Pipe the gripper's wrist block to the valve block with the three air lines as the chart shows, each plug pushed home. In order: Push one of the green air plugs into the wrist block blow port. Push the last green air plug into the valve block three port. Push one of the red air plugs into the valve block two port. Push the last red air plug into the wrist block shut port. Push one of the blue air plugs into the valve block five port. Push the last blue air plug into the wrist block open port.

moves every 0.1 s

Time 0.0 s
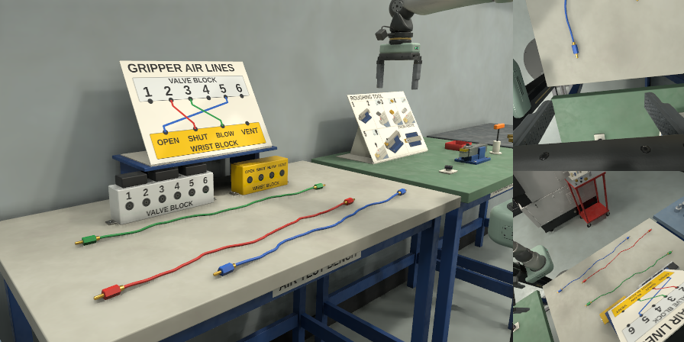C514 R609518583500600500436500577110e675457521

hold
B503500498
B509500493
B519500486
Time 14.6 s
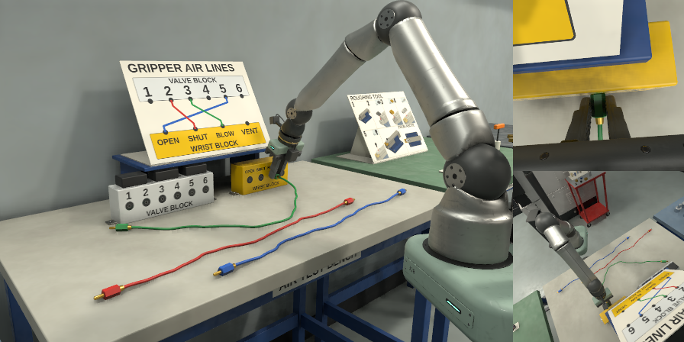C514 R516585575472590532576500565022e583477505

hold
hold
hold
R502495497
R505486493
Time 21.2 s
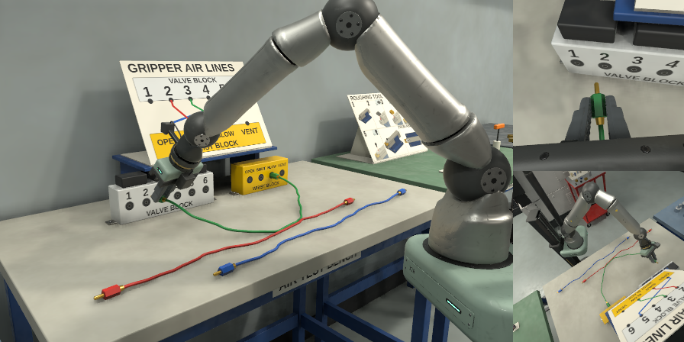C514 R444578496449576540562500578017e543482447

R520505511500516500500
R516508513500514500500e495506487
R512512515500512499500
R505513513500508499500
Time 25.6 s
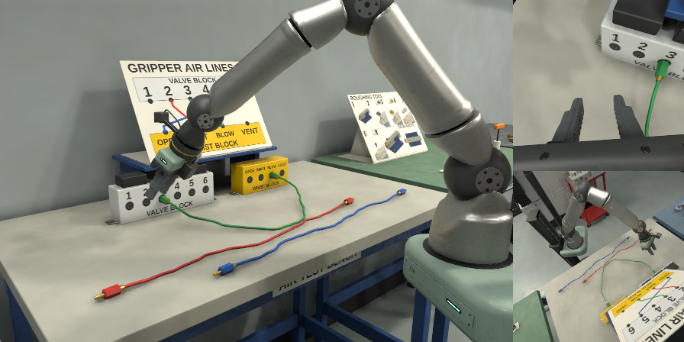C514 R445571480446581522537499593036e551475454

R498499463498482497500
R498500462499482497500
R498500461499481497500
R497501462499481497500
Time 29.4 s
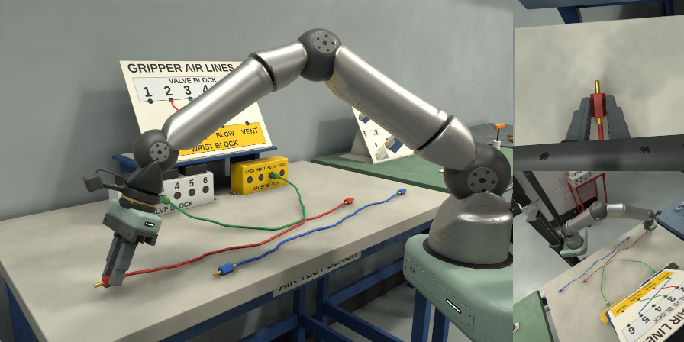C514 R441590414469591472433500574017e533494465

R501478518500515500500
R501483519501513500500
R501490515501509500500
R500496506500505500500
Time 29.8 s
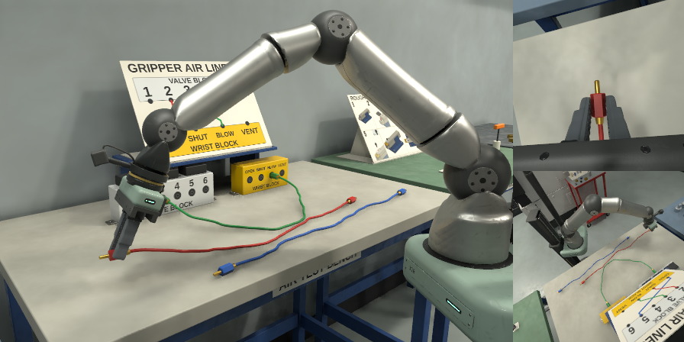C514 R441581423463591479450500587017e538487463

hold
hold
hold
hold
R500495510500505500500
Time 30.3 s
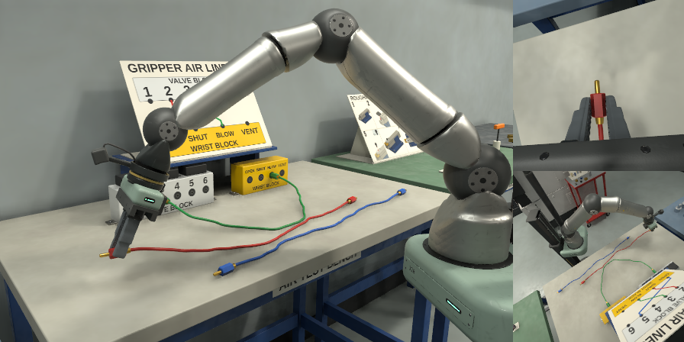C514 R441581423463591480452500588017e539487463

R501491521500511500500
R502490528500515500500e511489501
R502491532500518500500
R502492535500519499500
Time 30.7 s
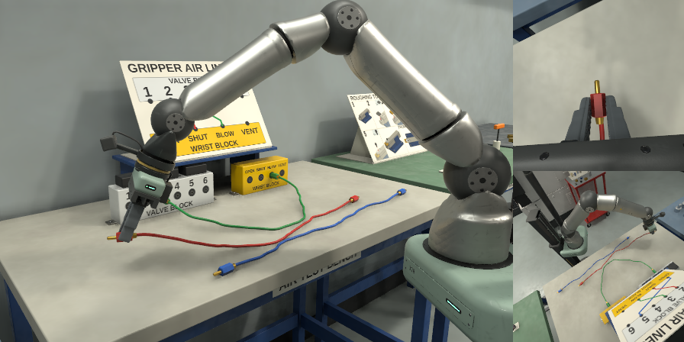C514 R441577432460591487468500595017e543482462

R502493535500519499500
R502496536501519500500
R502497536501518500500
R502498535500518500500
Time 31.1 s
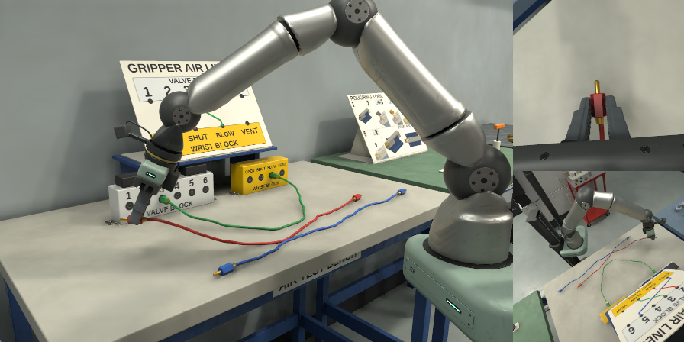C514 R442575450458591500501500600017e546479461

R501499536500519500500
R501501536500519500500
R501502536500519500500
R501503536501518500500
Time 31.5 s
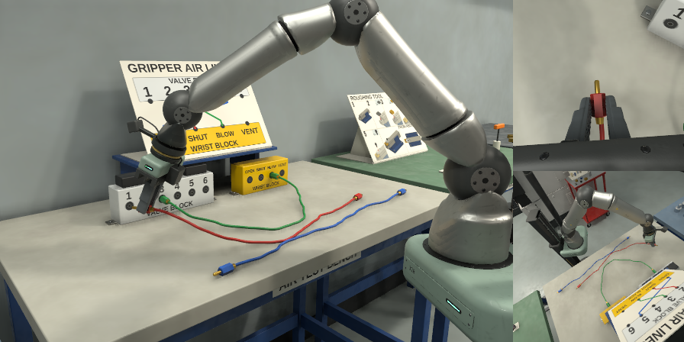C514 R443575467460591512530501595017e546479459

R500504535501518500500
R500506535500519500500
R499507535500519500500
R498509534500518499500
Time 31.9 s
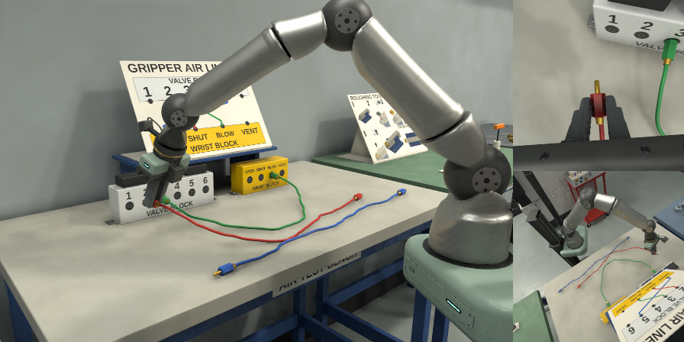C514 R443577482465591523556500583017e543482458

R497510533500518500500
R496511531500516500500e486515505
R495512526500513500500e486516507
R493512521501508500500e488515507
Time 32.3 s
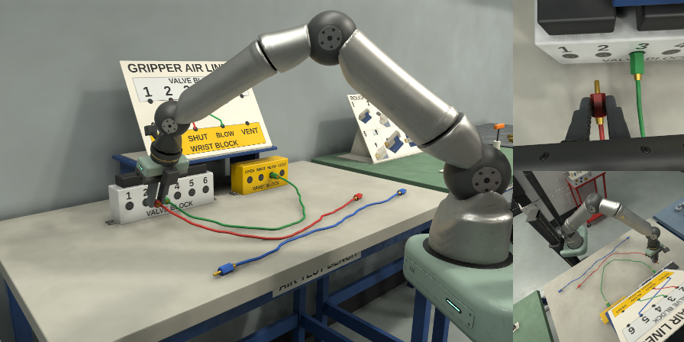C514 R441582496472591531574500567017e536489460

R493511514501503500500e491513506
R496506507e496507504
R499502503e499502501
hold
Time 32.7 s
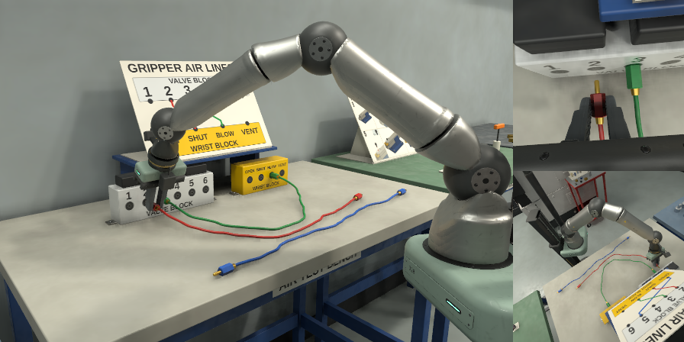C514 R439585500473591532576499565017e534493462

hold
R497500504
R494500507
R494501508
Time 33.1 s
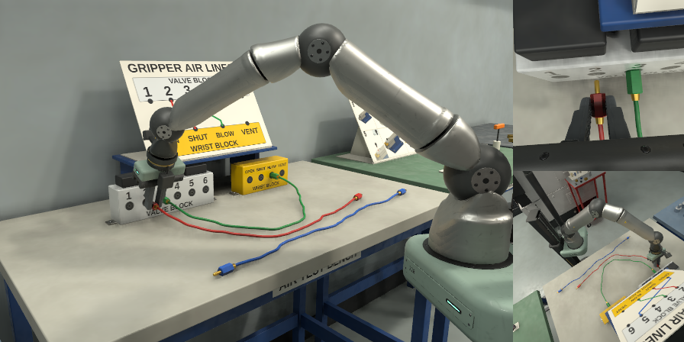C514 R437585501473591532576500565017e533494463

R496500506
R496500505
R495500505
R494500506
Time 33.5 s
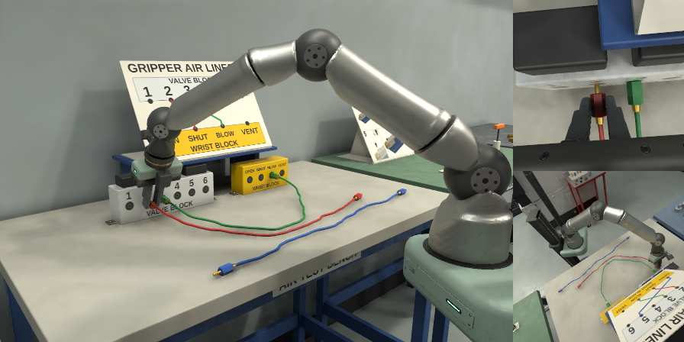C514 R436585504474591532576499565017e532496465

R493500507500500501500
R494500507
R493500508
hold
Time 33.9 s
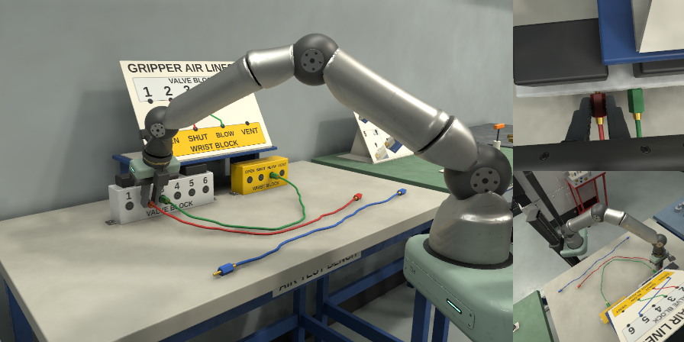C514 R434585505474591531576500565017e531498466

hold
R498500502
R500500499
R501500499
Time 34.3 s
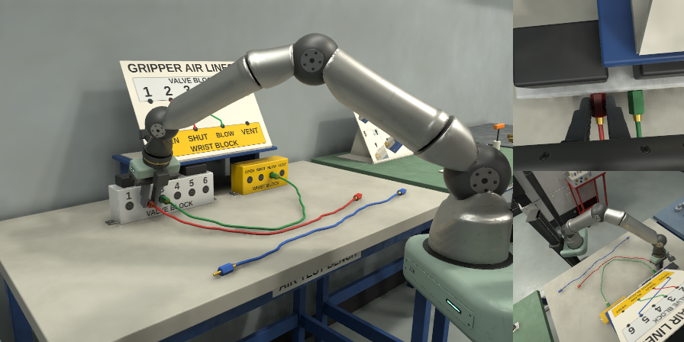C514 R434585506473591532576500565017e531497466

hold
hold
R501500499500500500519
hold
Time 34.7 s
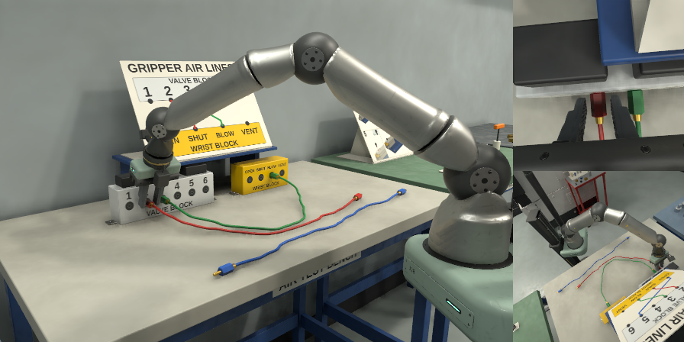C514 R434585505472591532576500565036e531497466

hold
hold
R502495498
R506485493
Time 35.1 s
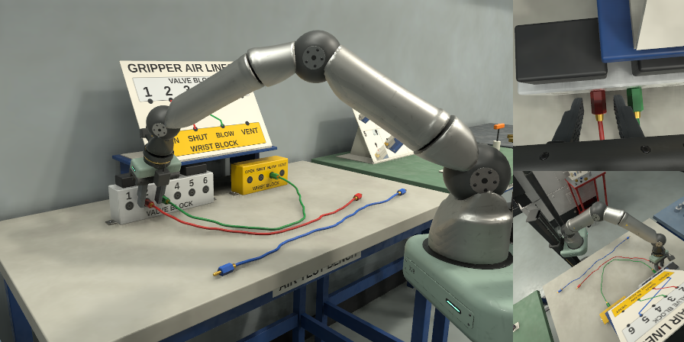C514 R435584505473591532576500565036e532496465

R517478494500503500500
R533477500500508500500
R545481506500512499500
R551487510500513499500
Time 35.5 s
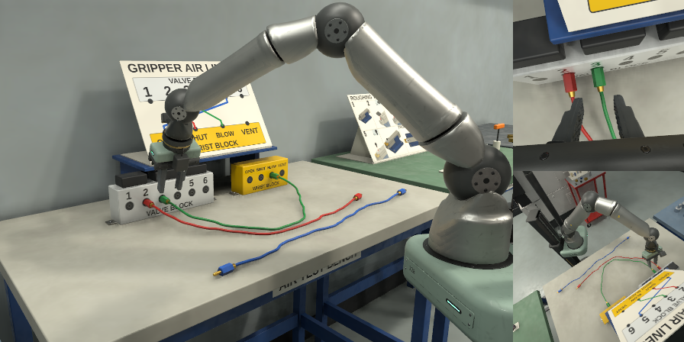C514 R450575505477591535584500555036e541484461

R553492515500514500500
R554493516499515500500
R554495516499515499500
R554497517500515499500
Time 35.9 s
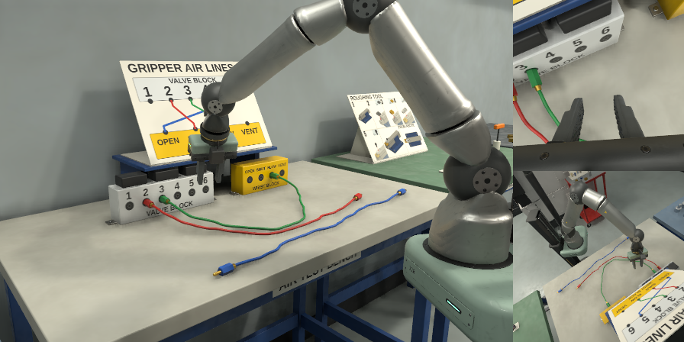C514 R475572513485591539594501535036e553474459

R554498518500514499500
R553498518500514499500
R554499519500515500500
R553500518500515500500e523488503
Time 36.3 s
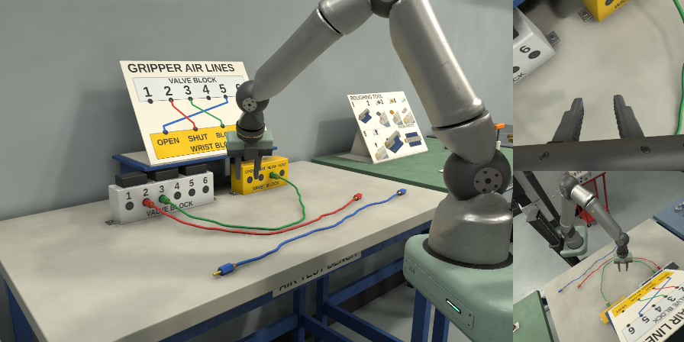C514 R499571521494591541599501513036e564467457

R553501518500514499500
R553502519500514499500
R553503518500515499500
R554503519500515499500
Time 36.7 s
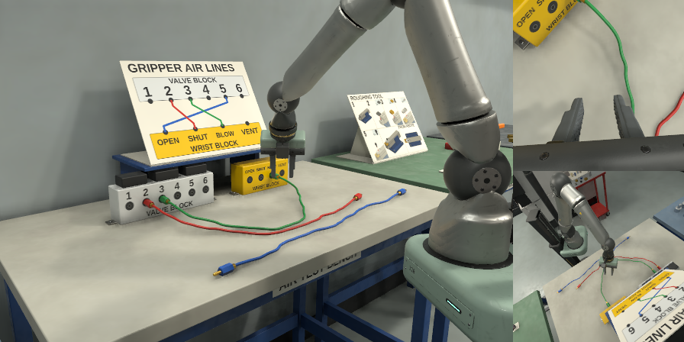C514 R522572529504591541600500491036e573463459

R553504519501514500500
R552505518501514500500
R552506518500515499500
R553507519500515499500
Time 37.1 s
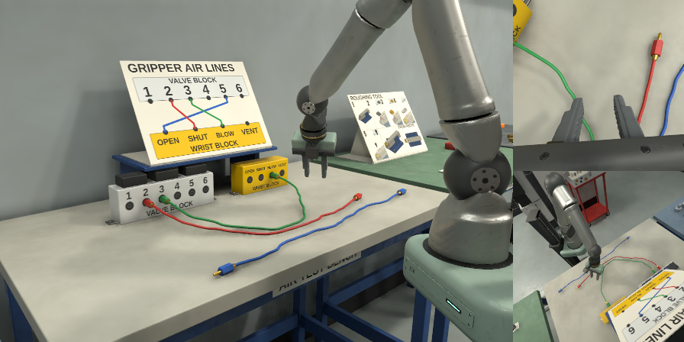C514 R546575538513591540595500469036e579461461

R552509519500514500500
R551511518500514500500
R548514517500514500500
R541516514500512500500
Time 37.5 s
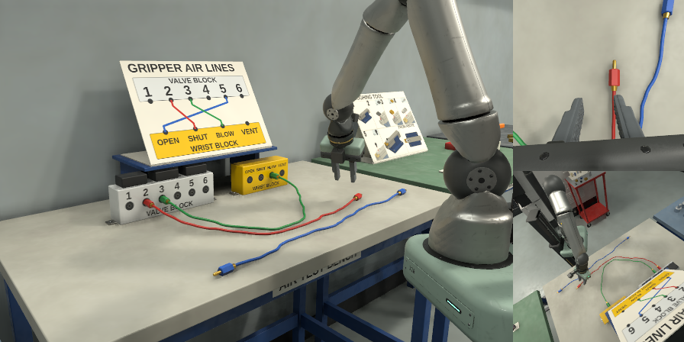C514 R568580545521591536586500449036e579461465

R531517511500509499500
R518516507500506499500
R508512503500503500500
R503505500
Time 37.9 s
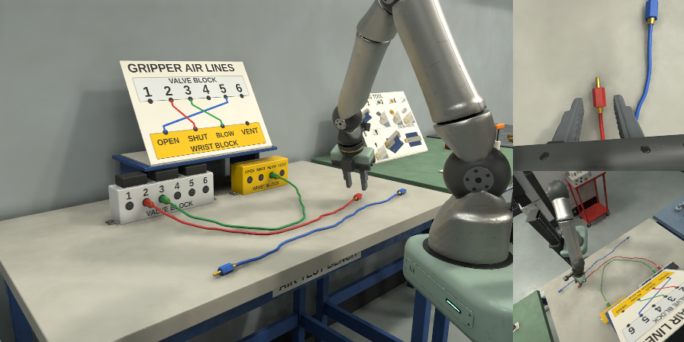C514 R575586548524591534582500443036e574464470

hold
hold
hold
R501511503
R502520505
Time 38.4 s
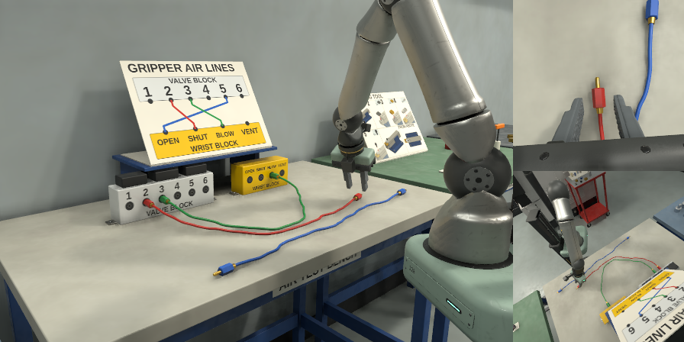C514 R575588548524591535582500443036e572465472

R502520504
R502513502
R501507501
hold
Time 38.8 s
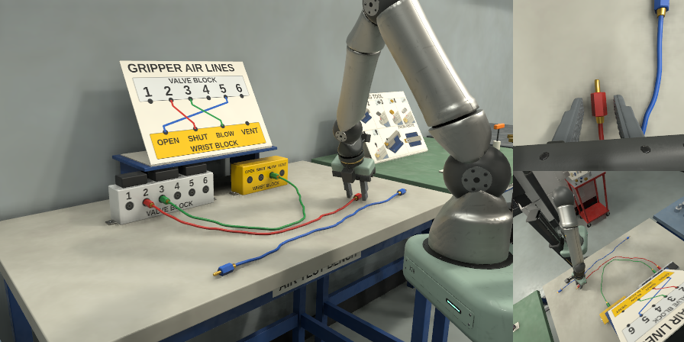C514 R576595550524591534582500443036e567469476

hold
R500500500500500500464
hold
hold
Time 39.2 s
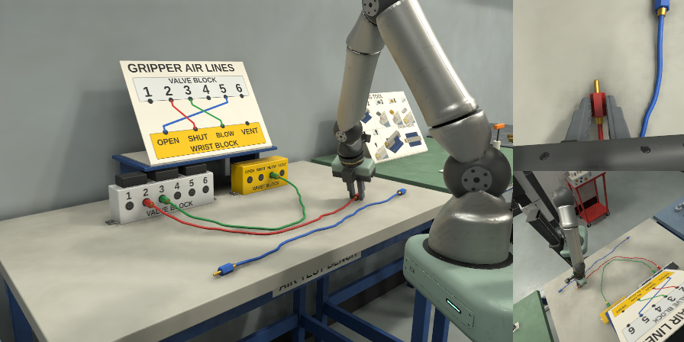C514 R576595550524591534582500443017e567469476

hold
R500498500500499500500
R498489500500497500500
R495480501500494500500e521488490
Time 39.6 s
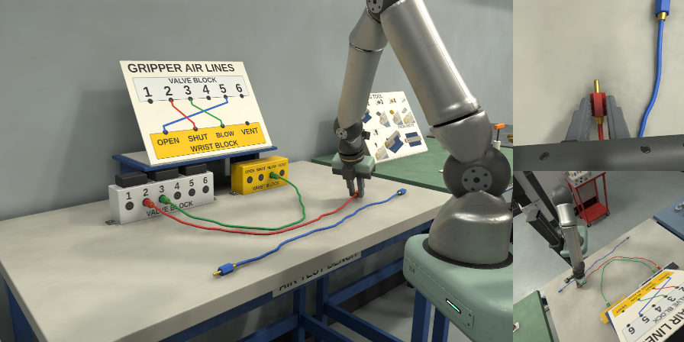C514 R575591550523591535584500446017e569467475

R490475502500488500500e526486488
R485476502500485500500e525487488
R482480501500485500500
R483486502500488500500
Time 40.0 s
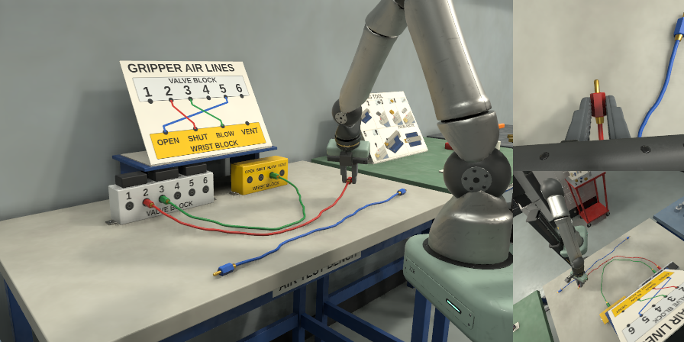C514 R569582550515591539594500465017e580462470

R490493502500493500500
R496498500
hold
R500500500
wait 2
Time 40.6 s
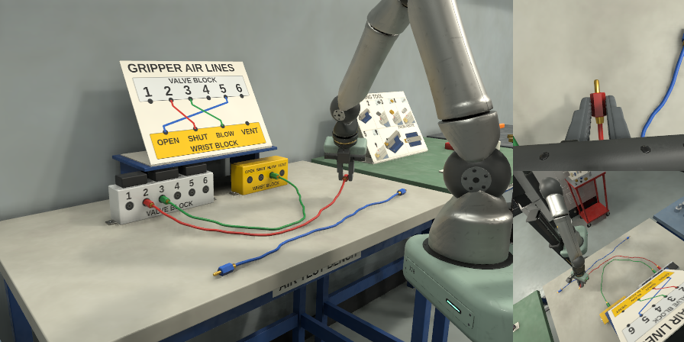C514 R567581551513591540595500469017e581462469

hold
R491496501500495500500
R482492502500489500500
R475491502500485500500
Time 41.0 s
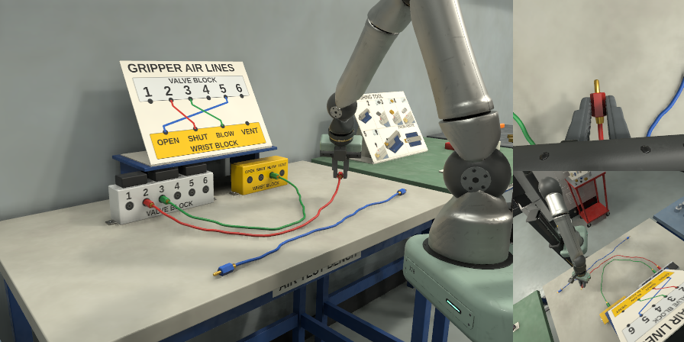C514 R563579551510591541597500476017e582461469

R471492503500483500500
R468493504500482500500
R467495504500483501500
R467498504500482501500
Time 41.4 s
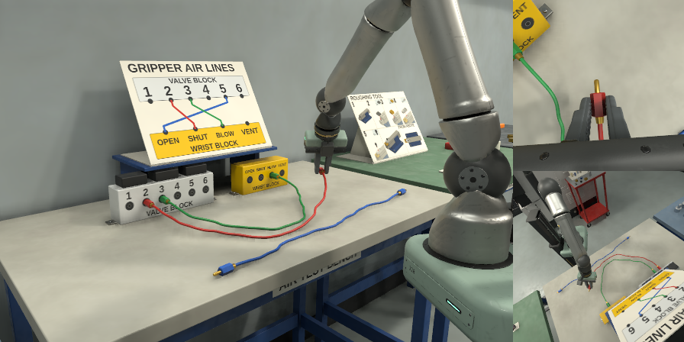C514 R547576553497591542600500506017e583461470

R467500504500482500500
R468501505500482500500
R468502505500482500500
R469504506500483501500
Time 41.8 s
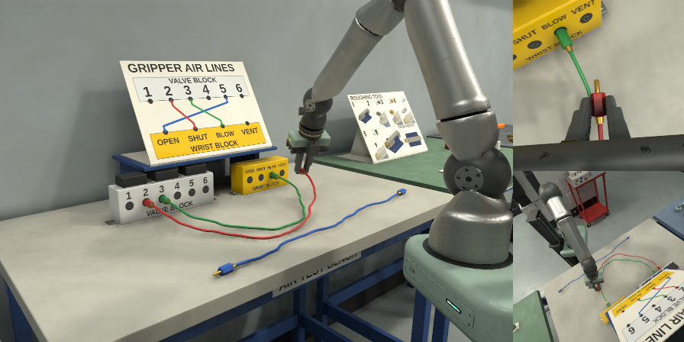C514 R535576555488591540595500530017e581463475

R469506506500482501500
R470508507500482500500
R471509508500483500500
R473511509500485500500
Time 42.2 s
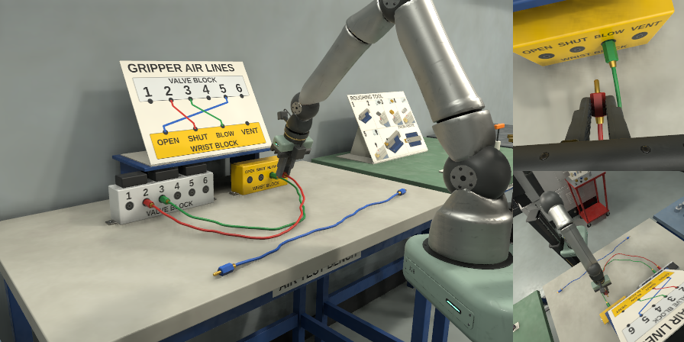C514 R519580558476591535582500557017e579467485

R477512510500487501500
R482512510500492501500
R488510509
R493506505
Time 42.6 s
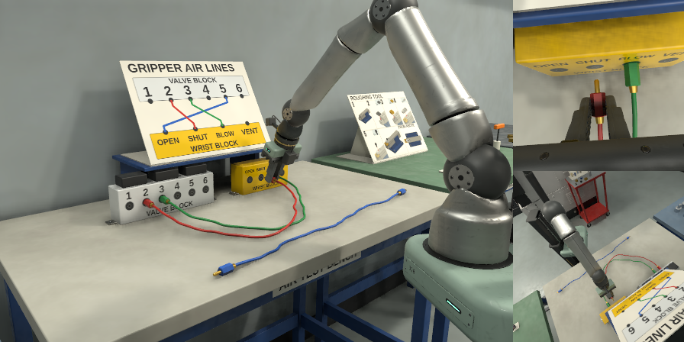C514 R512585562473591532576500565017e576472493

R498502501500500500500
hold
hold
R497500504
R495500508
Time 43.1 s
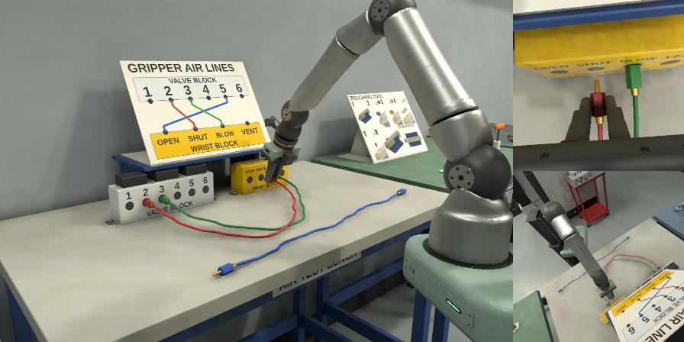C514 R512585563473591532576500565017e575473494

R494501508
R495500506
R495499505
R495500505
